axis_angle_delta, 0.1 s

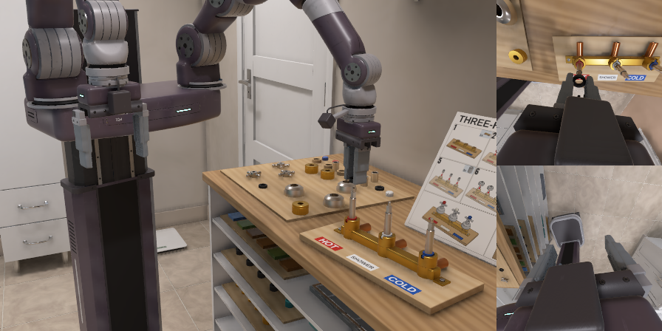R 358 -207 260, 0 0 -100, 0 -100 0, 94. L 518 262 159, 0 1 -100, 95 -31 -1, 24. Base. Camera 1156 -570 491, -73 61 -29, 64 77 -1

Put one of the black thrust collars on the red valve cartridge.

right position: 0.0 0.0 0.0; rotation: -0.36 -0.93 0.00 0.1
left position: 0.0 -0.1 -0.4; gripper: 0.0
base: 0.0 0.0 0.0
